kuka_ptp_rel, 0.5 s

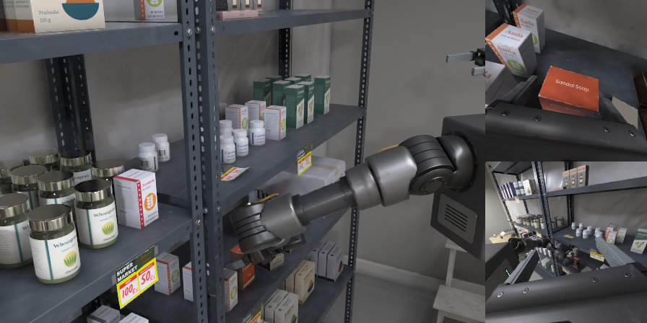R joints 84 38 -25 134 -53 11 -66, 372 -53 663, 8 99 -7, 98 -7 16, 110. L joints 33 65 -69 104 -6 -77 -63, 508 554 83, 53 62 -57, 76 -65 0, 105. Torso joints 888. Camera -750 855 838, 92 -23 -32, -25 -97 -1

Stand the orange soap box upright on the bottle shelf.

L: PTP_REL {A1 0.61, A2 -0.41, A3 -1.13, A4 -1.17, A5 0.92, A6 0.72, A7 -0.36}
